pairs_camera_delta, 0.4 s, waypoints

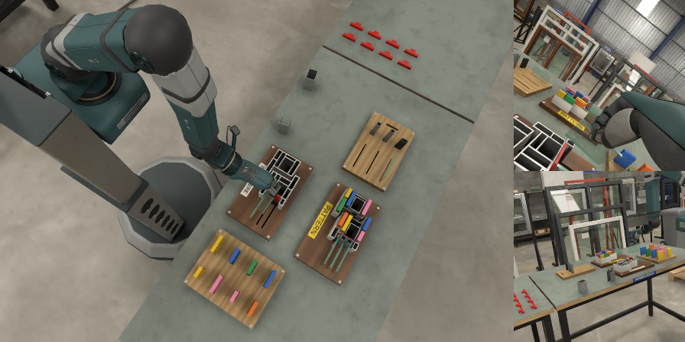R 35 47 970, 34 39 86, 78 40 -49, 0, tips 15 41 124, 20 55 126, 4 55 125. Base. Camera 1960, 2 -33 -94

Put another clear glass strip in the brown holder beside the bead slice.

position x=+1 y=-1 z=+0 rotation rx=-0.1 ry=+0.0 rz=+0.0 thumb thumb_x=+2 thumb_y=+13 thumb_z=-4 index index_x=+0 index_y=-10 index_z=-4 middle middle_x=+0 middle_y=-5 middle_z=-2 | base forward=-30 left=+0 turn_left=+0.1
